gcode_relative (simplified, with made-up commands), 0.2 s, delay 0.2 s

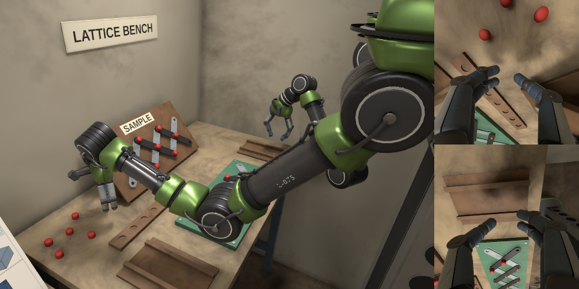R 374 -375 96, -1 0 -100, -100 -1 1, 35, tips 0 -26 145, 12 25 146, -12 26 147. L 681 251 51, -8 3 -100, 79 -61 -8, 23, tips 0 21 145, 12 -20 146, -12 -20 146. Base. Camera 119 702 613, 39 -79 -47, -88 -46 5

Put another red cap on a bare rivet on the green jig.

T1 G91 G1 X0.0 Y0.0 Z0.0 A0.0 B0.0 C0.0 S34.7
T2 G91 G1 X25.1 Y12.1 Z-6.1 A0.2 B0.1 C1.9 S23.8
